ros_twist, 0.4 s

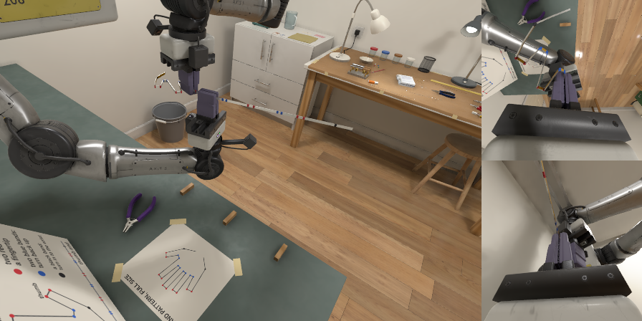R 428 97 367, 0 0 100, -28 96 0, 0. L 371 100 370, 0 -1 -100, 24 97 -1, 0. Camera 760 -288 632, -40 65 -65, 81 58 9

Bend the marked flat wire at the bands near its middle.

right_twist: {linear: {x: -0.007, y: 0.015, z: 0.001}, angular: {x: 0.00, y: 0.02, z: 0.75}}
right_gripper: {position: 0.000}
left_twist: {linear: {x: 0.009, y: 0.022, z: -0.002}, angular: {x: -0.01, y: -0.01, z: -0.59}}
left_gripper: {position: 0.000}
